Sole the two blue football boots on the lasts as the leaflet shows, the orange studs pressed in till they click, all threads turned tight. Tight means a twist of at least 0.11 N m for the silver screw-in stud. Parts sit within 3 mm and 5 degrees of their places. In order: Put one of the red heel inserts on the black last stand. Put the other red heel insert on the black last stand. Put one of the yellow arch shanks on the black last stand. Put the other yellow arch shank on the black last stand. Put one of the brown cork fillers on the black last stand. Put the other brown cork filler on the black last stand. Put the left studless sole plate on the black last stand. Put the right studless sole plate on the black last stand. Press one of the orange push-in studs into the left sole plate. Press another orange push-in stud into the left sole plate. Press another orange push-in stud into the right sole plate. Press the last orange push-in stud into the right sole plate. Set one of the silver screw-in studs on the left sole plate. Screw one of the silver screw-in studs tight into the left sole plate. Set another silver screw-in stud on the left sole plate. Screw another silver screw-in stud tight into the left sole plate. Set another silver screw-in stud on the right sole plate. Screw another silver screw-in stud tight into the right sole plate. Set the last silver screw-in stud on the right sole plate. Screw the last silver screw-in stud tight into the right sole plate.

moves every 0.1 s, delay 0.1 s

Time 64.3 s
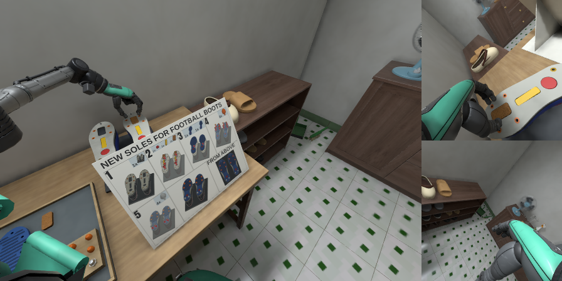C545 R613503299500600500535500594096t515488623i521606624m504606625r487607622l472604602e604488199 L410599390499600500415499447036t515478624i523428625m506428625r490460566l479461559e396540298 E520539

L494497489
L487494476500499500500
L479495463
L475498455500499500500
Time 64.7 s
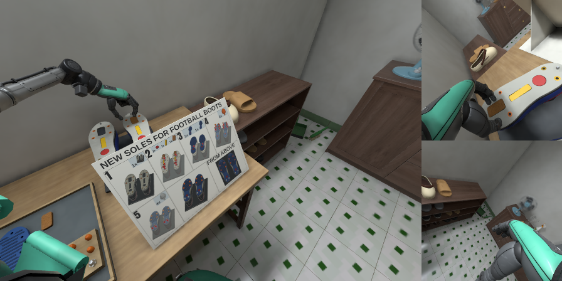C545 R613503299500600500535500594096t515488623i521606624m504606625r487607622l472604602e604488199 L406597384499600500416499446036t515478624i523428625m506428625r490460566l479461560e391539293 E520539

L473499451
L473500450499499499500
L473500450499499499500e478495451
L473500450e482499451
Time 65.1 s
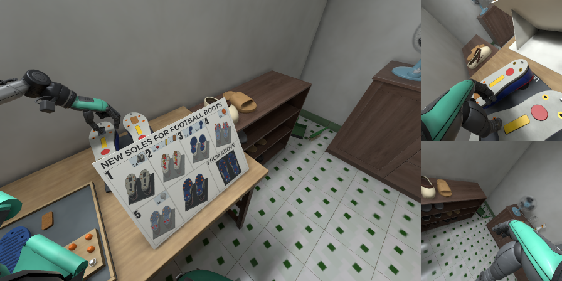C545 R613503299500600500535500594096t515488623i521606624m504606625r487607622l472604602e604488199 L394597363498600500417499445036t515478624i523428625m506428625r490460566l479461560e377537273 E520539

L473500450499499500500e488498452
L473500450e491497454
L472504449499499500500
L473506451500499499500
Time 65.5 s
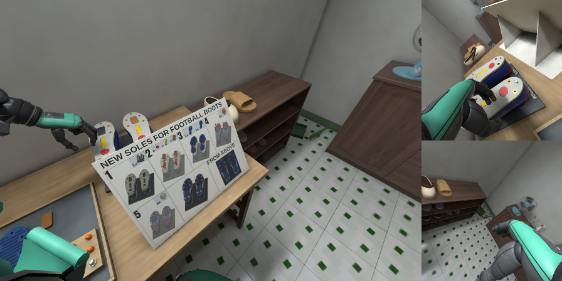C545 R613503299500600500535500594096t515488623i521606624m504606625r487607622l472604602e604489199 L383598342498600500417498444036t515478624i523428625m506428625r490460566l479461560e372536252 E520539

L473514451499499499500
L474518454499499500500
L476522456499499500500
L476525456
